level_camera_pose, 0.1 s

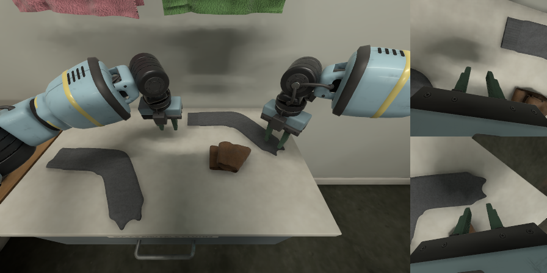R 220 376 321, 4 100 -3, 69 -5 -72, 35. L -124 366 376, -1 97 23, 100 0 1, 36. Base. Head 0 48. Camera 1221, 0 74 67, 100 0 0
R555594330504600497569495428035 L469592344499597523600500501036 B500500500 E500500

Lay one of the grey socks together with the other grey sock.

R556596332502600498566497425035 L475594352499596526600500502036
